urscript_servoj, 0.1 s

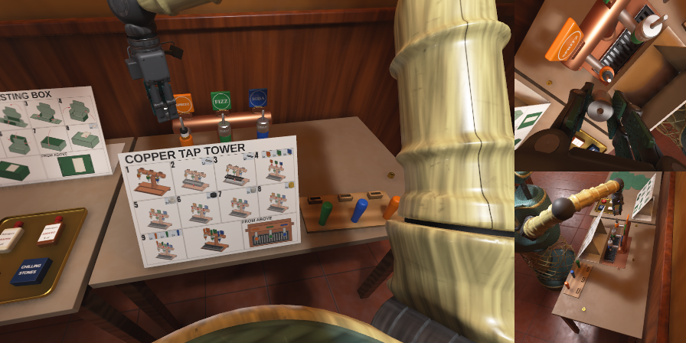R joints 135 24 55 97 -50 -75 -44, 724 -31 1018, 0 1 -100, -99 -16 0, 33. Torso joints 469. Base. Camera 125 -33 1322, 66 -29 -69, -40 -92 0
servoj([2.3518, 0.4144, 0.9644, 1.6918, -0.8756, -1.3116, -0.7736])
rq_move(179)
set_torso([0.469])
set_base([0.000, 0.000, 0.0000])

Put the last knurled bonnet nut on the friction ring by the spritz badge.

servoj([2.3575, 0.4602, 0.9742, 1.6958, -0.8924, -1.3550, -0.8887])
rq_move(252)
set_torso([0.470])
set_base([0.000, 0.000, -0.0003])
